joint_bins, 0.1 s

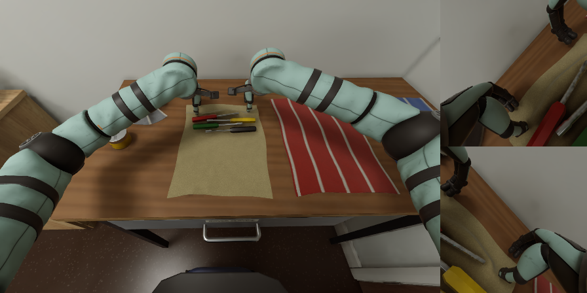R joints 87 43 -61 87 75 -92 90, 663 -94 144, 2 0 -100, 100 -1 2, 30, tips 13 18 105, 18 61 105, 4 61 106. L joints 79 35 -48 86 69 -101 88, 657 75 137, 1 0 -100, -100 0 -1, 30, tips 12 -18 104, 17 -60 105, 3 -60 105. Torso joints 147. Base. Head 0 39. Camera 212 0 525, 59 0 -81, 0 -100 0

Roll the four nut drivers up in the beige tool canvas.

127 129 128 130 128 127 130 94 128 128 128 128 128 128 128 128 128 128 128 128 128 128 128 128 95 128 128 128 128 128 128 128 128 128 128 128 128 128 128 128
